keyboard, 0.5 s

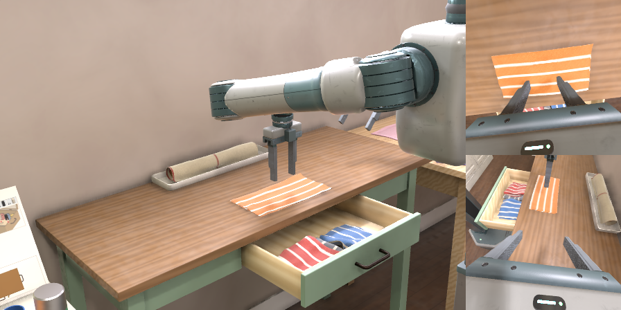R 418 598 1917, -52 74 -42, -63 0 77, 110. L 135 684 1671, 0 100 -1, 78 1 63, 71. Base. Camera 1622, -1 34 94, 100 4 0

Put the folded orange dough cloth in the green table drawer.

L> a3 f45 w1 i1 e2
